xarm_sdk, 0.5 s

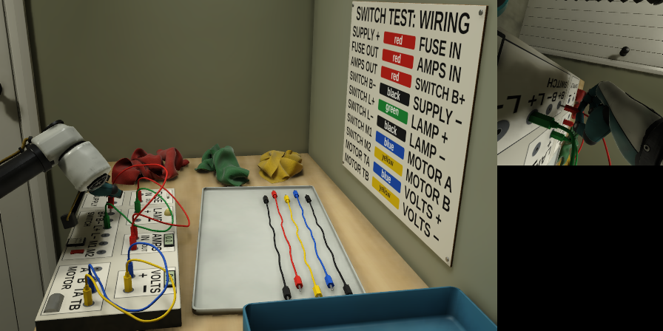R 459 -157 78, 75 34 -56, -42 91 -1, 0, tips 17 37 106, 19 52 108, 7 45 62, -10 43 56, -22 42 51. Base. Camera 136 -1240 503, 50 80 -31, 85 -53 0
arm.set_servo_cartesian([458.6, -157.1, 77.9, -179.4, 55.6, -154.9])
arm.set_gripper_position(0)
arm.move_thumb(17.4, 36.9, 106.1)
arm.move_index(19.1, 52.0, 107.7)
arm.move_middle(6.8, 45.0, 62.5)
arm.move_ring(-10.4, 42.7, 56.0)
arm.move_little(-21.8, 41.6, 51.0)
base.move(0.0, 0.0, 0.0)

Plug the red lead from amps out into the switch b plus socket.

arm.set_servo_cartesian([450.6, -162.5, 78.8, -179.5, 57.8, -154.9])
arm.move_thumb(18.7, 47.8, 99.7)
arm.move_index(21.5, 41.0, 100.4)
arm.move_ring(-10.6, 43.0, 55.8)
arm.move_little(-21.4, 41.5, 51.0)
